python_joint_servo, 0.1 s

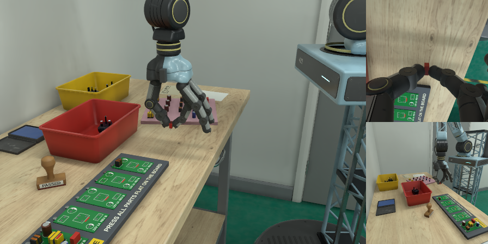R joints 15 35 36 125 -39 33 -118, 559 135 90, -2 -1 -100, -98 20 2, 4, tips 0 -16 175, 30 100 173, 0 12 178, -30 100 173. Torso joints 562. Camera 507 962 431, 2 -92 -39, -100 -2 0
arm.servo_j([0.270, 0.616, 0.636, 2.178, -0.682, 0.576, -2.065])
arm.gripper.move(0.004)
arm.move_thumb(0.000, -0.016, 0.175)
arm.move_index(0.030, 0.100, 0.173)
arm.move_middle(0.000, 0.012, 0.178)
arm.move_ring(-0.030, 0.100, 0.173)
torso.move(0.562)

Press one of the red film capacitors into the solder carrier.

arm.servo_j([0.180, 0.669, 0.627, 2.081, -0.662, 0.616, -1.988])
arm.gripper.move(0.000)
arm.move_thumb(0.000, -0.011, 0.174)
arm.move_middle(0.000, 0.006, 0.175)
